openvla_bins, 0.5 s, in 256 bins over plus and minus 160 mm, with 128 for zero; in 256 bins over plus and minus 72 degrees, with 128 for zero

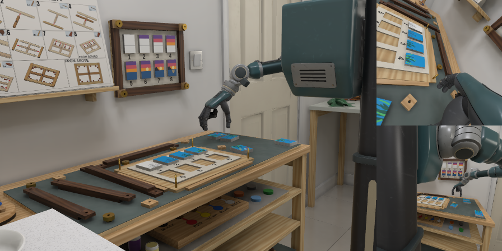R 111 2 1360, 5 98 19, -97 9 -22, 78, tips 15 0 124, 24 93 125, 6 93 126, -10 40 66, -22 40 59. Base. Camera 357, -4 -98 -19

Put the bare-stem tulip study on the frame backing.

168 135 188 127 72 119 207 128 128 128 128 128 128 128 128 128 128 128 128 128 128 128 128 128 128
